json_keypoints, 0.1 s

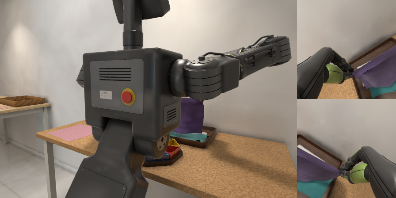R 544 -86 246, 13 7 -99, 99 1 13, 0, tips 15 39 125, 24 48 125, 7 50 126, -10 43 56, -22 42 51. L 542 120 243, 15 -8 -99, -99 1 -15, 0, tips 14 -40 125, 25 -49 125, 6 -50 127, -10 -43 56, -22 -42 51. Base. Camera -444 -347 386, 84 52 -14, 52 -85 1
{"right": {"points": [527.9, -94.2, 364.7, 533.7, -86.2, 244.7, 553.5, -86.0, 247.3], "thumb": [14.7, 39.4, 125.0], "index": [24.4, 48.0, 125.0], "middle": [6.7, 50.1, 126.1], "ring": [-9.9, 42.6, 55.9], "little": [-21.7, 41.6, 50.8]}, "left": {"points": [523.7, 129.7, 360.8, 532.0, 120.3, 241.1, 551.8, 120.1, 244.1], "thumb": [14.1, -39.7, 125.4], "index": [24.9, -49.2, 125.4], "middle": [6.1, -50.0, 126.5], "ring": [-10.1, -43.1, 55.9], "little": [-21.9, -42.0, 50.9]}, "base": [0.0, 0.0, 0.000]}

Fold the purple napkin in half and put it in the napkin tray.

{"right": {"points": [515.3, -96.0, 378.2, 522.0, -89.0, 258.2, 541.9, -88.8, 261.0], "thumb": [19.9, 77.6, 103.8], "index": [16.9, 29.6, 115.8], "middle": [3.5, 30.7, 114.0], "ring": [-10.1, 42.5, 55.9], "little": [-21.2, 41.4, 50.9]}, "left": {"points": [514.0, 126.8, 375.1, 522.0, 117.5, 255.3, 541.8, 117.2, 258.3], "thumb": [19.8, -79.7, 104.0], "index": [17.8, -31.6, 116.8], "middle": [4.0, -30.0, 114.1], "ring": [-10.6, -42.7, 55.4], "little": [-21.2, -41.1, 51.5]}, "base": [0.1, -0.1, 0.000]}
